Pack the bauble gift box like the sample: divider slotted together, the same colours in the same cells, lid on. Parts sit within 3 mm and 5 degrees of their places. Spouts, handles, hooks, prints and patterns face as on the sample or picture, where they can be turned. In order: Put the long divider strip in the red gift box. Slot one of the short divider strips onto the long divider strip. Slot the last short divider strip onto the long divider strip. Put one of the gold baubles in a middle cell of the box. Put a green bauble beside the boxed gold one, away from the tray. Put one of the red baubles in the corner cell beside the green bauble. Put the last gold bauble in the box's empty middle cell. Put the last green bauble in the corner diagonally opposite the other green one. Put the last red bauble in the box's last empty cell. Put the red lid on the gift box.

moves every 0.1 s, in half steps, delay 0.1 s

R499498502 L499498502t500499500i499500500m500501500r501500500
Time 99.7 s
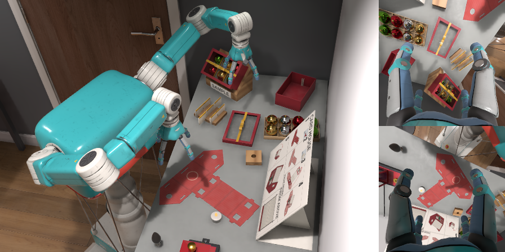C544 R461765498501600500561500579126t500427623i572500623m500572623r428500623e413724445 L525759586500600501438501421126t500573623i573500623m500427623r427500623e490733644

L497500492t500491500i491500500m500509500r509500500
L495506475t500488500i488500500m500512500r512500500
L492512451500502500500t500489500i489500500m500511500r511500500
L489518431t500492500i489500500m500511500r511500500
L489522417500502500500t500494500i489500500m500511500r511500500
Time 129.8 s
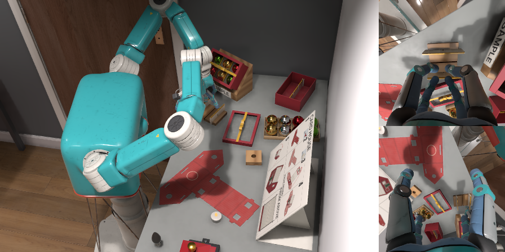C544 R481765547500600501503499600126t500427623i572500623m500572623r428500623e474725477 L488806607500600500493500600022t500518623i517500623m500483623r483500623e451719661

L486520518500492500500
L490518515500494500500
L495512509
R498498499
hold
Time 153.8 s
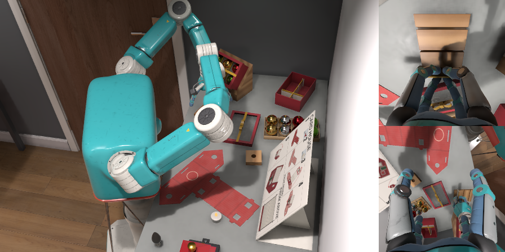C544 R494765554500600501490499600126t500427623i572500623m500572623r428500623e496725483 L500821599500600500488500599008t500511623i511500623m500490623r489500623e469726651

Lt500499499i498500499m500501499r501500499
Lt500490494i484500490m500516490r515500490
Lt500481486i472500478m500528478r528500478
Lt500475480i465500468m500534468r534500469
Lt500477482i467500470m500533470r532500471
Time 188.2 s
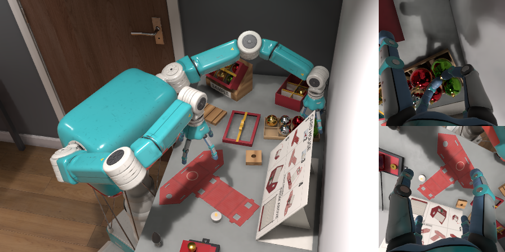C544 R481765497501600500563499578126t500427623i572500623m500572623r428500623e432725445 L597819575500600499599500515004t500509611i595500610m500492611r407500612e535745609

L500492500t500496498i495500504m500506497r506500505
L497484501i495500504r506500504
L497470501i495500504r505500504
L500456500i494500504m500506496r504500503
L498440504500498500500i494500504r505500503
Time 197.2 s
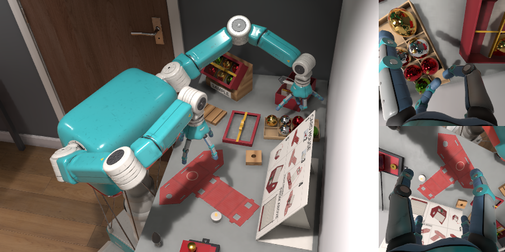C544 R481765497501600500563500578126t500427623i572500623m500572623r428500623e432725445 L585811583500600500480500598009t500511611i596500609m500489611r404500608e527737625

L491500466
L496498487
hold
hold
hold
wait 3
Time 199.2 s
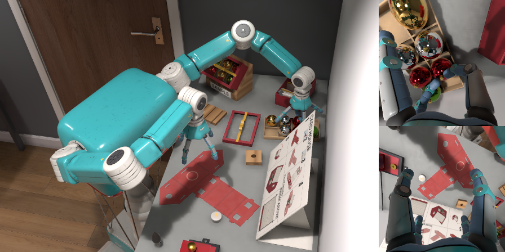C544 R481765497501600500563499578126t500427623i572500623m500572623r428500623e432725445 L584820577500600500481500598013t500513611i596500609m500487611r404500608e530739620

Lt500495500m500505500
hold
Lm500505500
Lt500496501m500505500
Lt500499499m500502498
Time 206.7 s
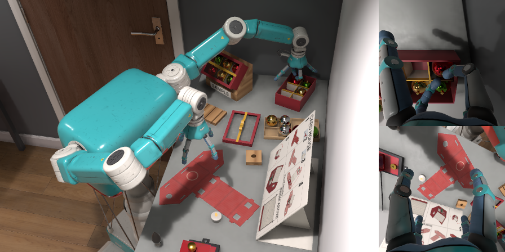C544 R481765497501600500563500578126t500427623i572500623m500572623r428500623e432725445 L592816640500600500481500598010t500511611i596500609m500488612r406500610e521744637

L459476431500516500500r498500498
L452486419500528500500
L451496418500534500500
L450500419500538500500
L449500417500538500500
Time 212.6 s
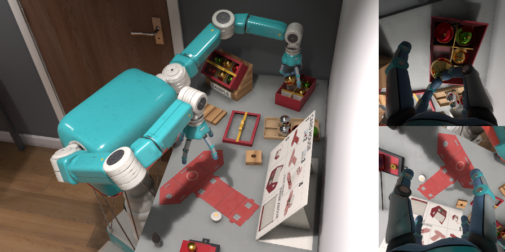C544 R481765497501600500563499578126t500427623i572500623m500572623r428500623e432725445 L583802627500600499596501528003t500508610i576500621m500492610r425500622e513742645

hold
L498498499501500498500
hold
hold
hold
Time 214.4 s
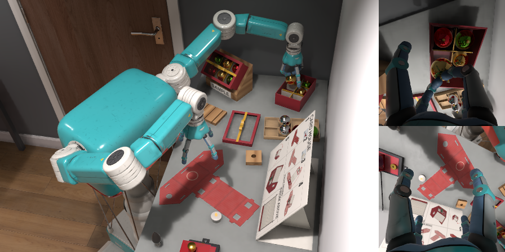C544 R481765497501600500563499578126t500427623i572500623m500572623r428500623e432725445 L584805629499600500597501526003t500508610i576500621m500492610r425500622e513742645

L497560501
L497552501
L500534500
L499516502
hold
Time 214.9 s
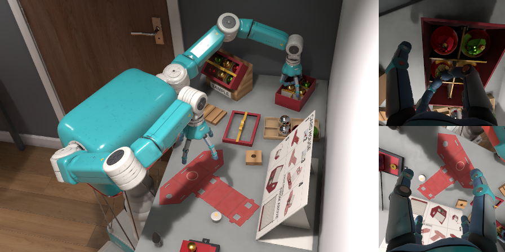C544 R481765497501600500563499578126t500427623i572500623m500572623r428500623e432725445 L584818629498600500597502526003t500508610i576500621m500492610r425500622e516744643

hold
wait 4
L500500500
L500504500
L498504499
L498502499
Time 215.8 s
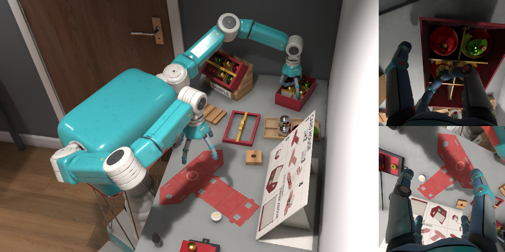C544 R481765497501600500563499578126t500427623i572500623m500572623r428500623e432725445 L584819629498600500597502526003t500508610i576500621m500492610r425500622e516744643

hold
hold
hold
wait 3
L500500500
hold
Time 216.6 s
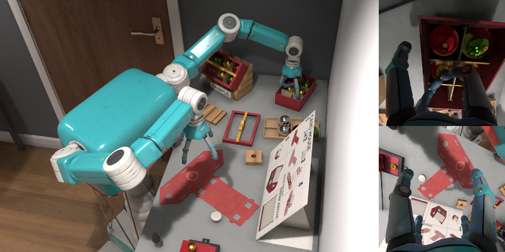C544 R481765497501600500563499578126t500427623i572500623m500572623r428500623e432725445 L584820628498600500597502526003t500508610i576500621m500492610r425500622e516744643

hold
Lm500503498
L497498501t500499500m500501500
Lt500501500m500499500
Lt500502500m500498500
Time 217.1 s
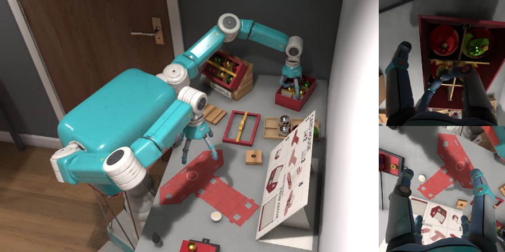C544 R481765497501600500563499578126t500427623i572500623m500572623r428500623e432725445 L584820628498600500597502526004t500508610i576500621m500491610r425500622e516744643

hold
hold
Li501500499r499500499
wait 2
Li501500500r499500500
hold
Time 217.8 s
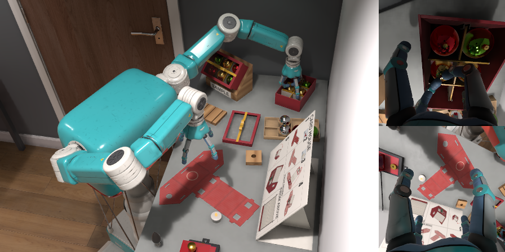C544 R481765497501600500563499578126t500427623i572500623m500572623r428500623e432725445 L584820628498600500597502526007t500510610i576500621m500490610r424500621e516744643

hold
hold
hold
hold
L499496502
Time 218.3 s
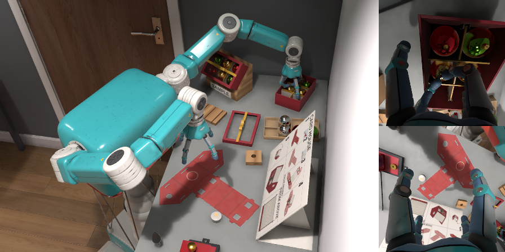C544 R481765497501600500563499578126t500427623i572500623m500572623r428500623e432725445 L584820628498600500597502526007t500510610i577500621m500490610r424500622e516744643

L499494502
L499490502i505500498r495500498
L500484500t500501501i512500494m500499501r489500493
L500472500i514500492r486500491
L499460497i511500493r487500491
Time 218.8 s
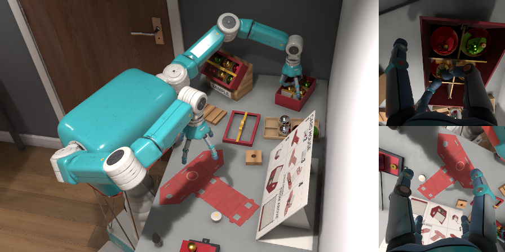C544 R481765497501600500563499578126t500427623i572500623m500572623r428500623e432725445 L584818628498600500597502526008t500510610i585500617m500489610r418500619e516744643

L503454472r490500493
L508458441i504500497r493500495
L512474416i503500497
L517490403500502500500i503500497r498500498
L517500398i503500497
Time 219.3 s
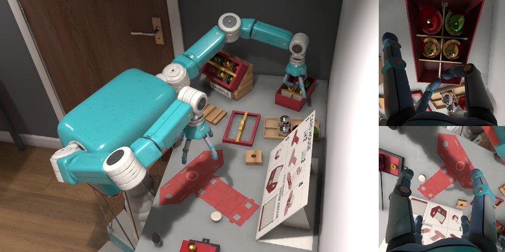C544 R481765497501600500563499578126t500427623i572500623m500572623r428500623e432725445 L586809614498600500597502525009t500511611i593500611m500489611r405500609e518743640

L517504398e539502448
L517504398499502497500i502500498r498500498e539500443
L517504398r497500497e537500438
L517504398
L516502400
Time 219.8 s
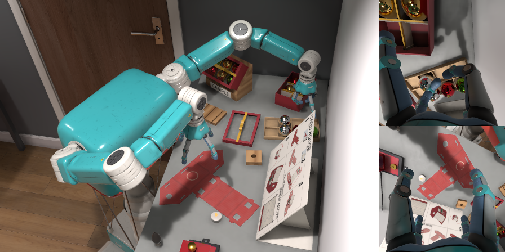C544 R481765497501600500563500578126t500427623i572500623m500572623r428500623e432725445 L591810586499600500597501524009t500511611i596500609m500489611r406500610e529743626

L514502404
L514504413499502497500
L510502433
L507500456
L502498479
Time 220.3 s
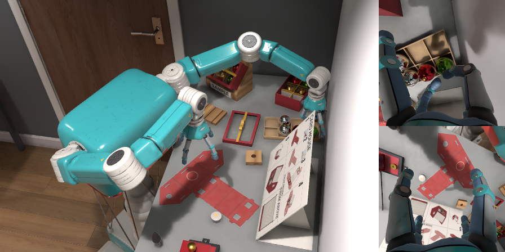C544 R481765497501600500563499578126t500427623i572500623m500572623r428500623e432725445 L594812563500600500597500523009t500511611i596500608m500489611r406500611e536746608

Lr497500498
hold
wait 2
Lr495500495
Lr494500495
Lr493500493
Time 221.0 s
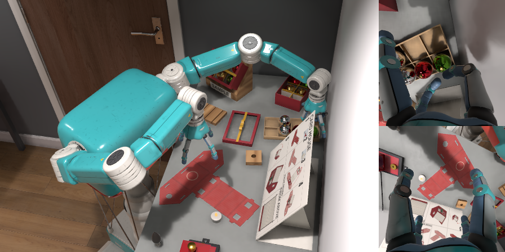C544 R481765497501600500563499578126t500427623i572500623m500572623r428500623e432725445 L594812561500600500597500522009t500511611i596500608m500489611r408500612e537746605

hold
hold
hold
L503508499t500502500m500498500r492500492
L503522499
L503528499500498500500m500498500r492500492
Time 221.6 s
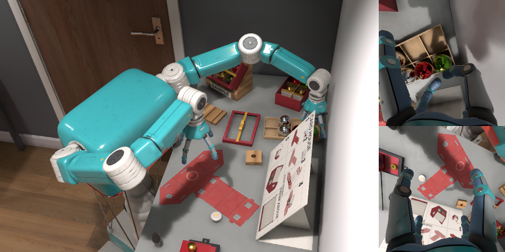C544 R481765497501600500563499578126t500427623i572500623m500572623r428500623e432725445 L594813561500600500598500522009t500511611i596500608m500489611r407500611e537747605

L504526502r492500492
L504522502r492500492
L504516502r492500491
L504510500r493500492
Lr495500493
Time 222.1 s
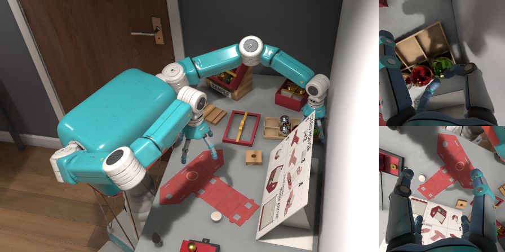C544 R481765497501600500563499578126t500427623i572500623m500572623r428500623e432725445 L594819561500600499598500520013t500513611i596500608m500487611r401500606e537749605

Lr496500494
L506500501r496500495
Lt500496500m500504500r501500500
L507500504m500505500r502500502
L509500505t500496500m500505500r502500502
Lt500496501m500505500r502500502
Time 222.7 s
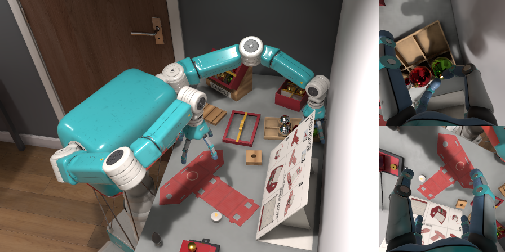C544 R481765497501600500563499578126t500427623i572500623m500572623r428500623e432725445 L594819561500600499598500520008t500510611i596500608m500489611r402500607e537750605

Lt500496501m500505500
Lt500499499i500500501m500502498
Lt500498497i498500502m500506495r502500502
Lt500497496i495500504m500507494r505500505
Lt500496496i495500504r507500506
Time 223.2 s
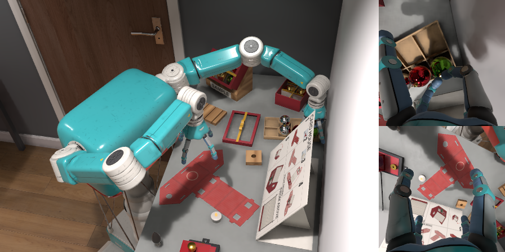C544 R481765497501600500563499578126t500427623i572500623m500572623r428500623e432725445 L594819561500600499598500520003t500508611i596500609m500492611r404500609e537750605

Lt500495497i495500504
Li495500504r505500504
Li495500504m500506496r506500504
L503500506i494500504
L502492505i494500504
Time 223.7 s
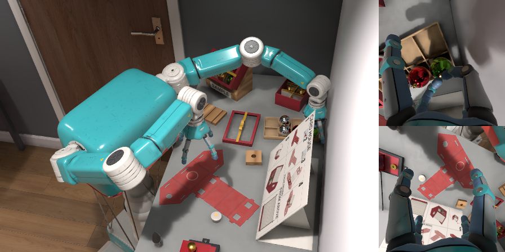C544 R481765497501600500563499578126t500427623i572500623m500572623r428500623e432725445 L595819561500600499598500521003t500508611i589500614m500492611r412500615e537750604

L500482504i494500504m500507496r504500502
L501468503i494500503r505500503
L499454502t500497497i494500503m500506496
L498434504t500498498i497500501m500504498
L494420511i501500500m500505497r500500499
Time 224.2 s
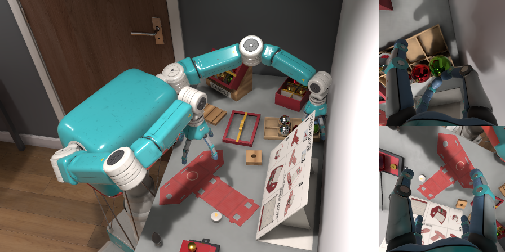C544 R481765497501600500563499578126t500427623i572500623m500572623r428500623e432725445 L595812561500600500597500523002t500507611i579500620m500492611r419500620e537746605

L483434541i504500498m500504498r498500498
L472460576500502500500i505500497r496500497
L466484595i504500497r495500497
L465496597500502500500
L463502596
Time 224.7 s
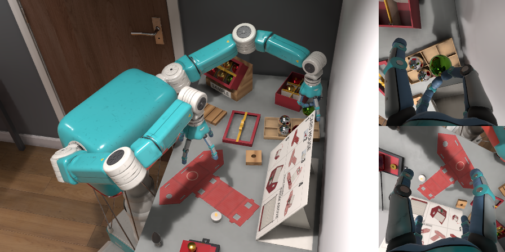C544 R481765497501600500563500578126t500427623i572500623m500572623r428500623e432725445 L590800578500600500598500522002t500508611i584500617m500492612r416500617e529741623

L465504597499502502500
L465504597499504502500
L463502596i501500500r499500499
L465502592
L470502584500502500500
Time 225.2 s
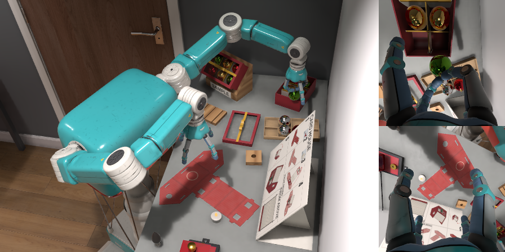C544 R481765497501600500563499578126t500427623i572500623m500572623r428500623e432725445 L581802602500600499598500520002t500508611i585500616m500492612r415500616e518741639

L476500564
L484500544
L492498520502500501500
L496498507
L499498502
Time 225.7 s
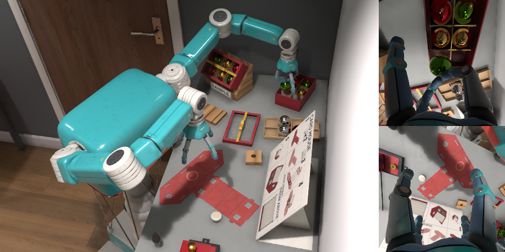C544 R481765497501600500563499578126t500427623i572500623m500572623r428500623e432725445 L576802617500600499598500519002t500508611i586500616m500492612r414500616e510741648

hold
hold
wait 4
L497502501493500501500
L497506501487500502500
L497508501483500502500
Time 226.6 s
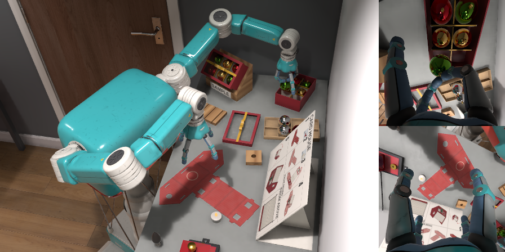C544 R481765497501600500563499578126t500427623i572500623m500572623r428500623e432725445 L576803617499600498598501519002t500508611i586500617m500492612r414500616e510741648

L496510500483500502500
L497510501481500501500
L497514501483500502500
L497534501490500502500
L498552499
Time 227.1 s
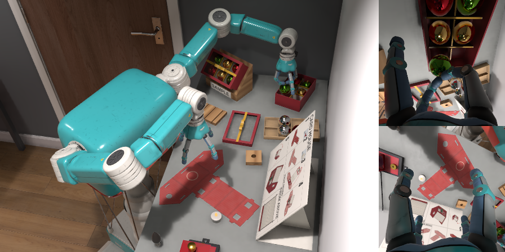C544 R481765497501600500563499578126t500427623i572500623m500572623r428500623e432725445 L576806616497598482598507518002t500508611i586500617m500492612r414500616e508742649

L498550499
L499534502
L499516502
hold
hold
